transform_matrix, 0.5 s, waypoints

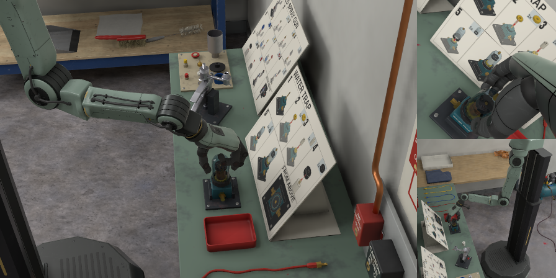R 537 -182 114, -1 1 -100, 100 7 -1, 53, tips 20 20 149, 30 92 150, 9 92 150, -13 49 79. Camera 261 -1350 1226, 16 75 -65, 97 -23 -3
matrix: -0.065 0.998 -0.007 0.537 0.998 0.065 0.005 -0.182 0.006 -0.007 -1.000 0.114; gripper: 0.053; thumb: 0.020 0.020 0.149; index: 0.030 0.092 0.150; middle: 0.009 0.092 0.150; ring: -0.013 0.049 0.079

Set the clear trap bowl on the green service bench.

matrix: 0.524 0.852 0.000 0.537 0.852 -0.524 0.006 -0.182 0.005 -0.003 -1.000 0.114; index: 0.031 0.093 0.150; middle: 0.009 0.093 0.150
